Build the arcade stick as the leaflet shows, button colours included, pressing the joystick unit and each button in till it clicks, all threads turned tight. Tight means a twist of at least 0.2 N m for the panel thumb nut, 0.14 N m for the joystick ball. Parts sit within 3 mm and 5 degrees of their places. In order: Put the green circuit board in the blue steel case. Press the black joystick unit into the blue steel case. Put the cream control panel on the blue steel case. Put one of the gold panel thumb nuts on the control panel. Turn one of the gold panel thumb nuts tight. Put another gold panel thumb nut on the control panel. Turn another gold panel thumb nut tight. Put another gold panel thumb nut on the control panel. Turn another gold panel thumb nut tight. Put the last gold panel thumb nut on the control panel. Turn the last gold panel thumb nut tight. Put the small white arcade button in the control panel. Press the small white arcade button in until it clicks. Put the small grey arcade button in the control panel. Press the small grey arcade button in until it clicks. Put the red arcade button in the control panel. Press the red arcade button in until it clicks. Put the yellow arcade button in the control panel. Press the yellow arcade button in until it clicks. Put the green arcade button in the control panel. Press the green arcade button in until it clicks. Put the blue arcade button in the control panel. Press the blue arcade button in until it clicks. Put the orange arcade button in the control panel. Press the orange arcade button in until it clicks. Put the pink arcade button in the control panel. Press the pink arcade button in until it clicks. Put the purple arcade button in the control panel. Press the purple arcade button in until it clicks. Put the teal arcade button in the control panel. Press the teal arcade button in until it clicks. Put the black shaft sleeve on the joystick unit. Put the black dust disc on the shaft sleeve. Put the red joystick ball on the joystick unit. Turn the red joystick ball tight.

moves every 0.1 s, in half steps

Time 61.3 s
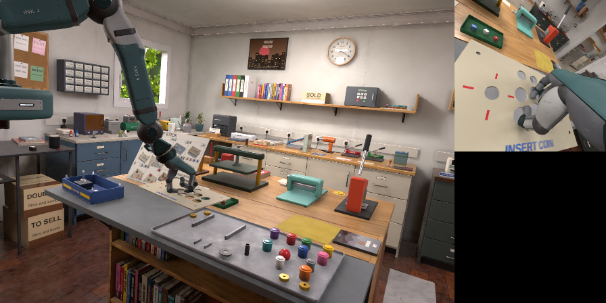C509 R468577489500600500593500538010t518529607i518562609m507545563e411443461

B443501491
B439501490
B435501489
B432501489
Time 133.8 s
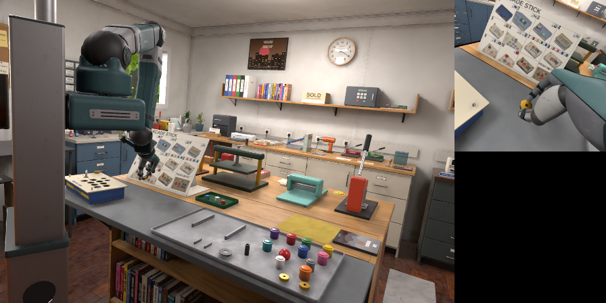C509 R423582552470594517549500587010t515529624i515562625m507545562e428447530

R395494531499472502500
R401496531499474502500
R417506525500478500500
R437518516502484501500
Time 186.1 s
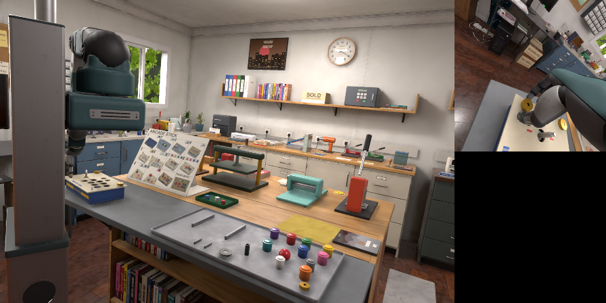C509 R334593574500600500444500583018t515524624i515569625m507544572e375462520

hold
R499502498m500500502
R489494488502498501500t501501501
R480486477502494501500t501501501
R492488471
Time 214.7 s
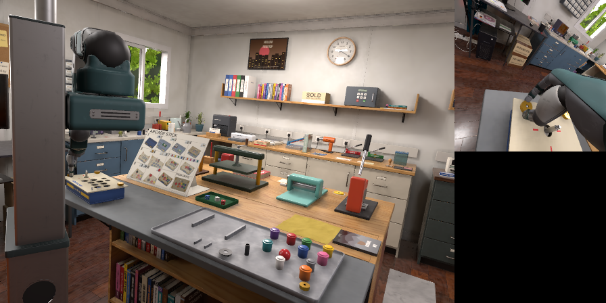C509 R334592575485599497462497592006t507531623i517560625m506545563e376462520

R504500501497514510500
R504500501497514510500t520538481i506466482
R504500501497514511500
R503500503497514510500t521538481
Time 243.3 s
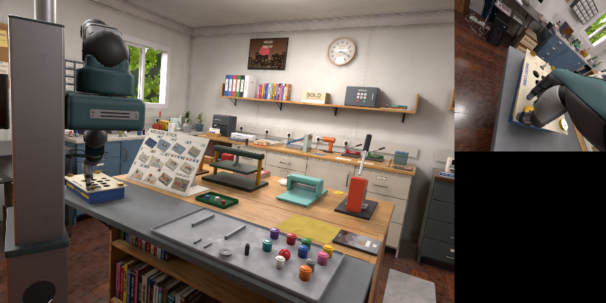C509 R372591534500600500453500588018t516524624i515569625m506543574e383451522

R526500470500502500500t501504500
R525500507500508500500t499500500
R531502516500512500500t498498500
R538502507498512499500
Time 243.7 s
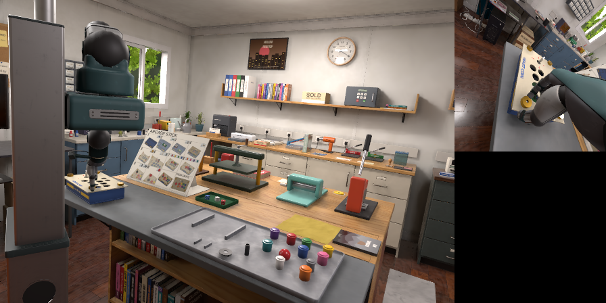C509 R377592534500600501457499590018t516525624i515573626m506543574e386452524

R517500528i499495500
R486500552i500493499
R474500530500496500500i500497500
R476500491500492500500i501500500
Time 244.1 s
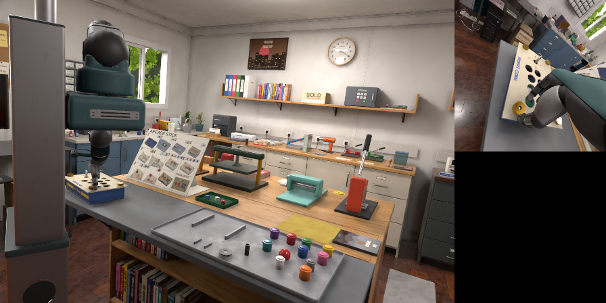C509 R376592540500600500457500591021t511520624i515568625m506543574e388451524

R469498486502490501500i500501500
R466498494502492501500t505505500
R488500471500494500500t506508500
R516500446t505510499
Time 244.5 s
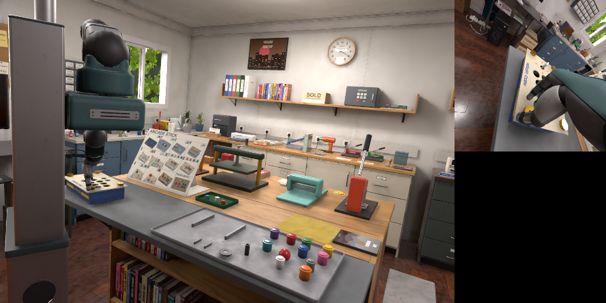C509 R372592534500600500452500588017t516524625i515569625m506543574e383452522

R526500470500504500500t501505499
R524500509502508501500t499500500
R531502516500510500500t498498500
R538500507500512500500
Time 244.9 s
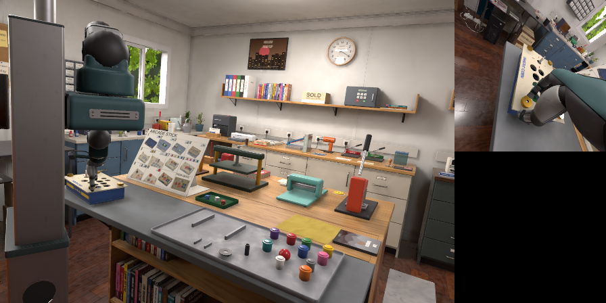C509 R378592534500600500457499590018t516526624i515574626m506543574e386452524

R517500528i499495499
R486500552i500494499
R474500530500496500500i500497500
R476500491498492499500i500499500
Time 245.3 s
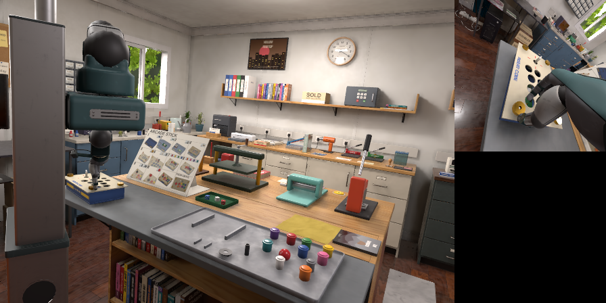C509 R376592540500600500458500591020t512521624i515569625m506543574e388452524

R469500486500490500500t503504500i500501500
R464498495502492501500t505505500
R478498489500494500500t506507500
R503500476500498500500t504510499
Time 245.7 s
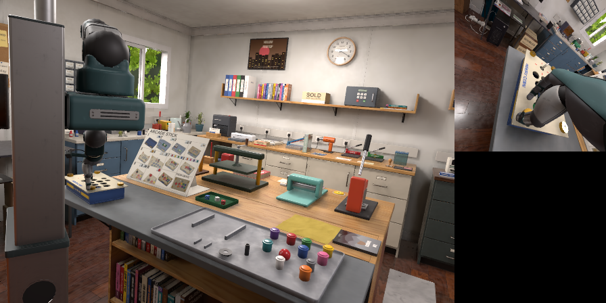C509 R371592537500600500453500588018t516523625i515570625m506543574e383451522

R522500484500504500500t502508499
R529500500500508500500t499501500
R521500506500506500500t498498500
hold
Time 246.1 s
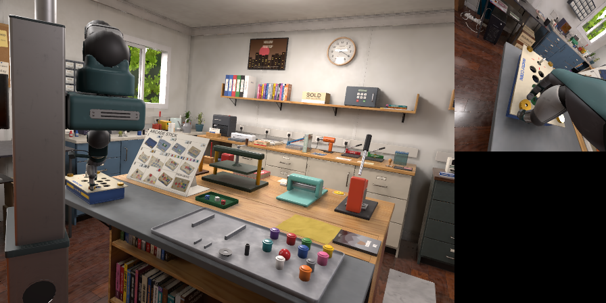C509 R376592536500600500456500590016t516526624i515570625m506543574e386452524

Rt499498500
hold
R498500499
R486498492500496500500
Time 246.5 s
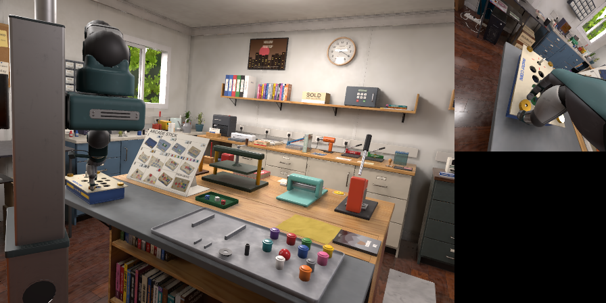C509 R375592536500600500456500590017t515525624i515570625m506543574e386452524

R477498480500492500500
R490498472500494500500
R509500471
R518500497500504500500
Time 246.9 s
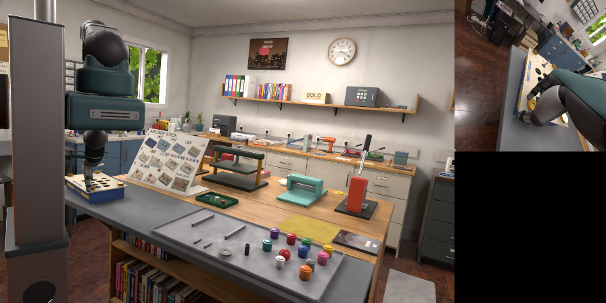C509 R374592531500600500453500588017t515525624i515571625m506543574e383452522

R520500523500508500500
R530500517500510500500i499498500
R538500505500510500500
R517500528500508500500i500495500
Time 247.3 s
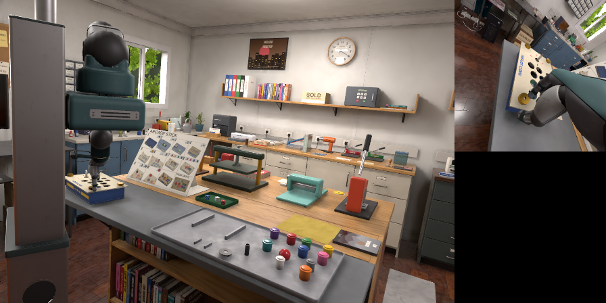C509 R380592535500600500459500591019t515525624i515573626m506543574e387452525

R486500554i500493499
R474500530500496500500i500497499
R476500489500492500500i500500499
R470498487500490500500i500501500
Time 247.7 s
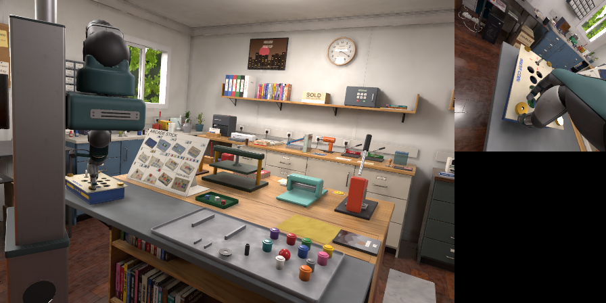C509 R375592539500600500457500590020t512521625i515568625m506543574e387451524

R466500496500490500500t505505500
R487500473
R516500446t504510499
R526500470500502500500t501505499
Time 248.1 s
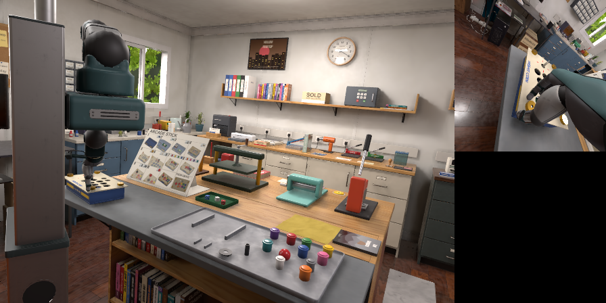C509 R374592532500600500453500588016t516526624i515570625m506543574e383452522

R524500509500508500500t499500500
R531500516500510500500
R538500507500510500500t499498500
R517500528500508500500i499495500
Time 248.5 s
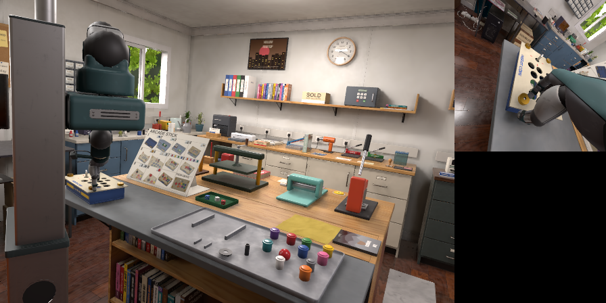C509 R379592535500600500459500591018t515525624i515573626m506543574e387452525

R488500553
R474500530500496500500i500497500
R476500489500492500500i500499500
R469500484500490500500i500501500
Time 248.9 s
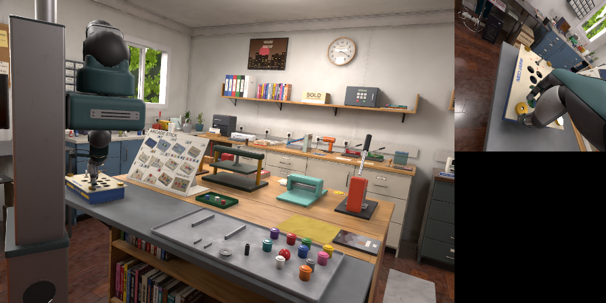C509 R375592538500600500456500590020t512521624i515569626m506543574e387452524

R464500493500490500500t504505500
R487500473t505507500
R516500448t504509500
R526500470500502500500t501504500
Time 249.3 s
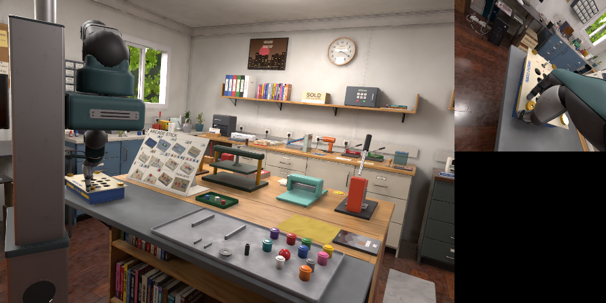C509 R374592532500600500453500588016t517526625i515570626m506543574e383452522

R524500509500508500500t499500500
R531500514500510500500t499498500
R538500507500510500500t499498500i500496499
R516500530500508500500i500494499
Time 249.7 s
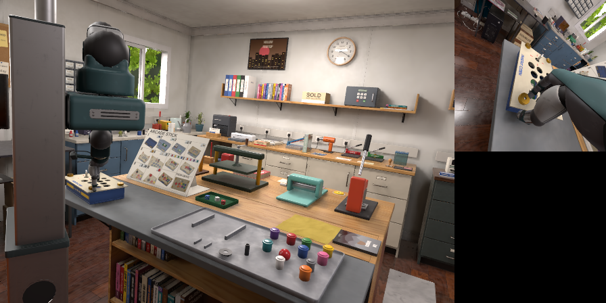C509 R379592535500600500459500591018t516525625i515573626m506543574e387453525

R486500552500502500500i500493499
R475500528500496500500
R476500491500492500500i499500500
R470500487500490500500i500501500
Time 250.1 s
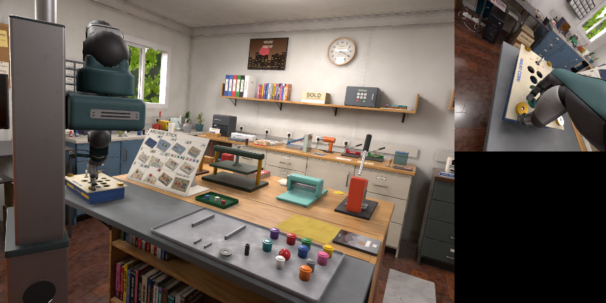C509 R375592538500600500456500590020t512520625i515568625m506543574e387452524

R466500494500490500500t504505499
R488498471t505507499
R516500446t504509499
R526500470500504500500t501504499
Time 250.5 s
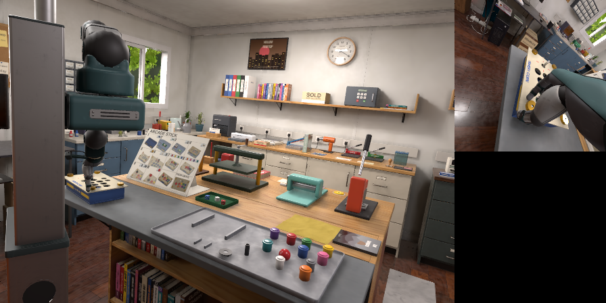C509 R374592531500600500453500588016t516526624i515570625m506543574e383452522

R524500509500508500500t499500500
R531500516500510500500
R538500507500510500500t499498500
R517500528500508500500i499495499
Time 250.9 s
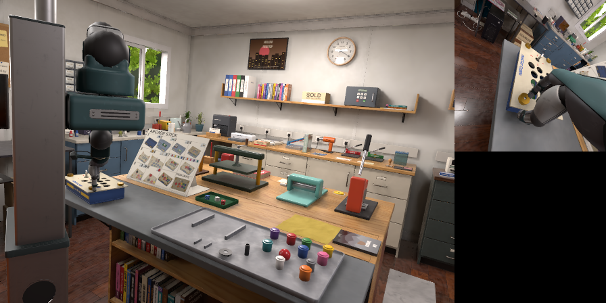C509 R379592535500600500459500591019t515525624i515573626m506543574e387453525

R488500553500502500500i500493499
R474500530500496500500i500497499
R476500491500492500500i500499500
R469500486500490500500t503504500i500501500
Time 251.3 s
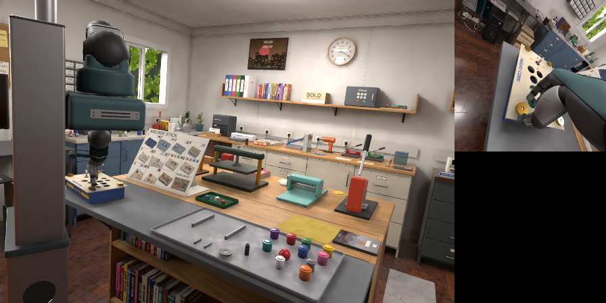C509 R375592539500600500457500590020t512520624i515568625m506543574e387452524

R466500494500490500500t504505500
R488500471t505507500
R516500446t504509499
R526500470500502500500t502505500
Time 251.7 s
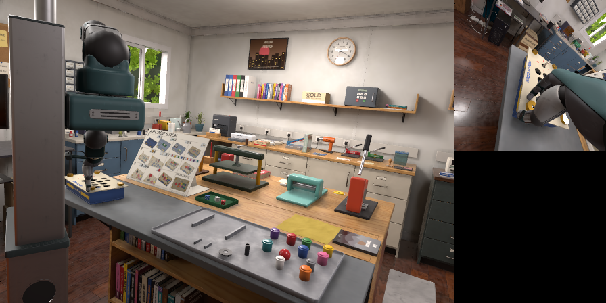C509 R374592531500600500453500588016t517526624i515570625m506543574e383453522

R524500509500508500500t499500500
R531500516500512500500
R539500508500512500500i499497500
R517500528t499499500i499494500
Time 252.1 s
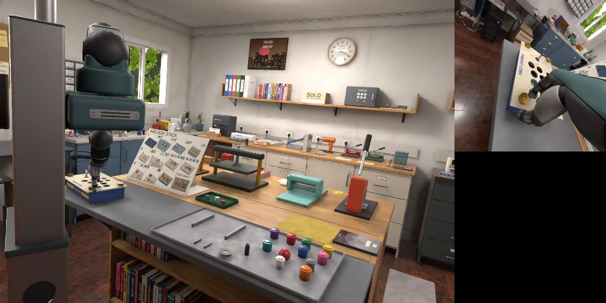C509 R380592535500600500459500591018t515525624i515573626m506543574e388453525

R486500552
R474500530500496500500i500497500
R476500491500492500500i500500499
R469500484500490500500i500501500
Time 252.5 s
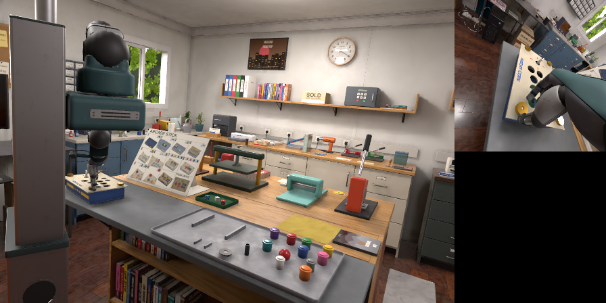C509 R375592538500600500456500590020t511521625i515568625m506543574e387452524

R464500493500490500500t504504500i500501500
R487500473t505506499
R516500448t505509499
R526500470500504500500t502504500
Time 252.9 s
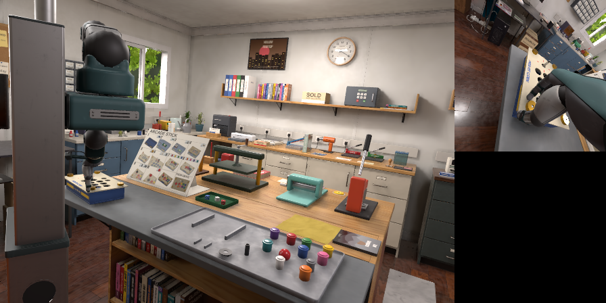C509 R374592532500600500453500588016t517526624i515570626m506544574e383453522

R525500507500508500500t499500500
R531500514500510500500
R539500508500510500500i499497499
R516500530500508500500i500494499
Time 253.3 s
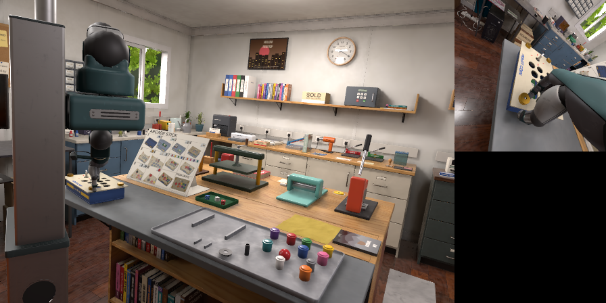C509 R379592534500600500458500591019t515525624i515575626m506544574e387453525

R486500552500502500500t500499500i500492499
R474498530500496500500i500497500
R478500489500492500500i499500500
R471500485500490500500t503504500i500501500
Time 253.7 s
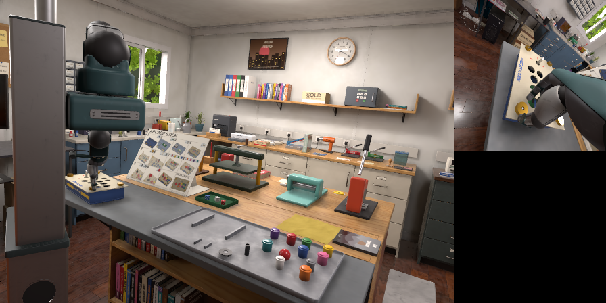C509 R375592538500600500456500590020t512520624i515569625m506543574e387452524

R464498495500492500500t505505500
R478498489502494501500t504507500
R503500476t503509499
R524502484500504500500t501506499
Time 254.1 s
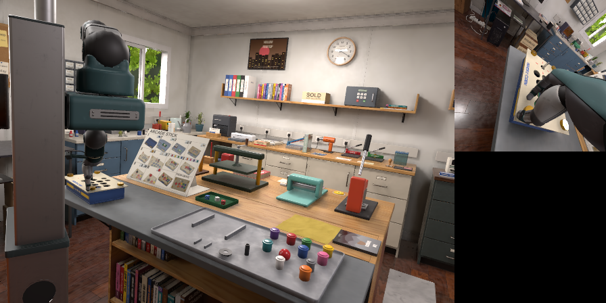C509 R372592535500600501453500588015t517526624i515569625m506543574e383452522

R529500502500508500500t499500500
R519500506500506500500
R508500502t499498500
hold
